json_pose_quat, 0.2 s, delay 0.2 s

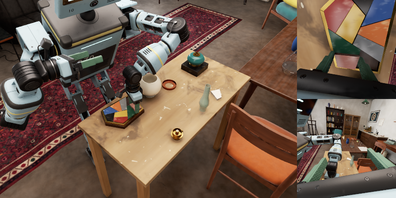R 470 -167 1260, 4 100 -7, 94 -2 34, 110. L 397 41 824, 0 0 -100, -98 19 0, 64. Base. Camera 1126 -442 1725, -56 45 -70, 62 78 0
{"right": {"position": [0.470, -0.167, 1.260], "rotation": [0.381, -0.433, -0.588, -0.567], "gripper": 0.110}, "left": {"position": [0.397, 0.041, 0.824], "rotation": [0.001, 0.636, -0.772, 0.001], "gripper": 0.064}, "base": [0.000, 0.000, 0.000]}

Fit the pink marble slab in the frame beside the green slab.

{"right": {"position": [0.469, -0.167, 1.260]}, "left": {"position": [0.398, 0.039, 0.825], "rotation": [0.001, 0.635, -0.772, 0.001], "gripper": 0.074}}
